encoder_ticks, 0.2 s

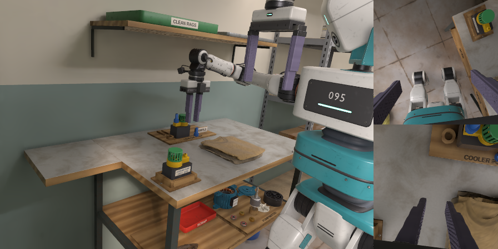R joints 88 98 -73 112 -84 103 -91, 313 -498 144, 1 0 -100, -97 -26 -1, 36. L joints 140 -1 -100 68 141 -100 69, 369 -51 371, 0 0 -100, 0 -100 0, 128. Torso joints 301. Base. Camera 862 453 431, -47 -84 -27, -88 46 9
3046,3167,1214,3319,1090,3219,1016,36,3644,2039,908,2819,3647,908,2828,128,301,0,0,2048

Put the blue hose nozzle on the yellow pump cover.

3072,3242,1183,3296,1077,3221,916,36,3644,2039,907,2820,3646,909,2828,128,302,0,0,2048
